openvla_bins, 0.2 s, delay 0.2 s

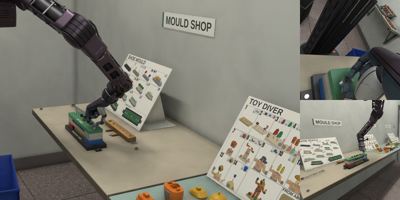R -210 95 1529, -7 96 25, -96 -13 25, 5, tips 15 25 91, 15 48 92, 5 37 54, -8 35 48, -18 35 43. Base. Camera 594, 4 -96 -27

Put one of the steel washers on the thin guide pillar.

129 131 128 128 128 128 0 128 128 128 128 128 128 128 128 128 128 128 128 128 128 128 128 128 128
